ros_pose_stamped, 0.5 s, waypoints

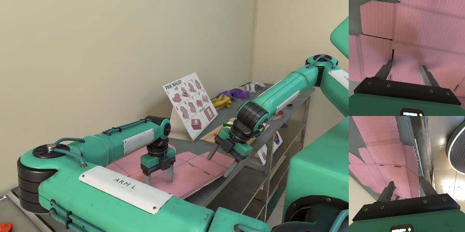R 479 -102 68, 39 26 -88, -91 -4 -42, 72. L 594 66 15, 0 0 -100, 1 -100 0, 79. Base. Camera 19 463 501, 73 -60 -33, -65 -76 -4
right_pose: {position: {x: 0.4790, y: -0.1022, z: 0.0683}, orientation: {x: -0.717, y: 0.653, z: -0.061, w: 0.235}}
right_gripper: {position: 0.0716}
left_pose: {position: {x: 0.5936, y: 0.0657, z: 0.0147}, orientation: {x: -1.000, y: -0.004, z: -0.001, w: 0.001}}
left_gripper: {position: 0.0792}
base: {forward: 0.0000, left: 0.0000, turn_left: 0.000}

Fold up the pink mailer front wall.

right_pose: {position: {x: 0.5321, y: -0.1020, z: 0.0786}, orientation: {x: -0.711, y: 0.669, z: -0.003, w: 0.215}}
right_gripper: {position: 0.0700}
left_pose: {position: {x: 0.5928, y: 0.0667, z: -0.0031}, orientation: {x: -1.000, y: -0.002, z: 0.003, w: 0.006}}
left_gripper: {position: 0.0800}
